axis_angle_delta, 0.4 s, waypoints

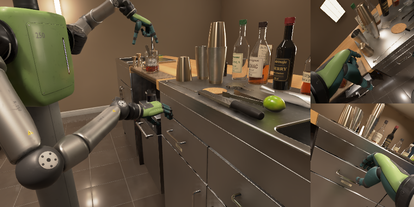R 444 180 195, 33 50 -80, 69 45 56, 38, tips 15 21 124, 21 73 126, 4 74 125, -12 74 122, -27 76 109. L 337 413 518, 0 0 -100, -92 -39 0, 72, tips 15 12 123, 16 -105 124, 6 -44 74, -10 -40 66, -22 -39 60. Camera 599 -641 528, -20 93 -30, 98 20 -6

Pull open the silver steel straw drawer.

right position: 1.7 1.8 -7.6; rotation: 0.67 -0.73 -0.09 7.9; gripper: 3.8; thumb: 0.0 0.0 0.0; index: 0.0 0.0 0.0; middle: 0.0 0.0 0.0; ring: 0.0 0.0 0.0; little: 0.0 0.0 0.0
left position: 0.0 0.0 0.0; gripper: 7.2; thumb: 0.0 0.0 0.0; index: 0.0 0.0 0.0; middle: 0.0 0.0 0.0; ring: 0.0 0.0 0.0; little: 0.1 0.0 0.1
